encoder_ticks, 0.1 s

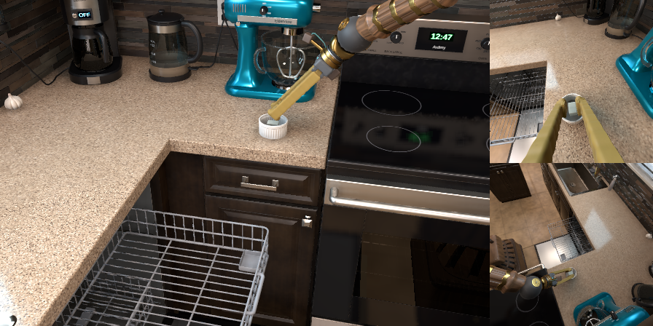R joints -47 29 96 -130 -33 -79, 609 838 998, 1 64 -77, 100 -2 0, 24. Camera -734 638 1667, 82 18 -54, 22 -98 0
1509,2383,3137,566,1668,1153,24

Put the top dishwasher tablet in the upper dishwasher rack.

1505,2400,3130,592,1673,1118,24
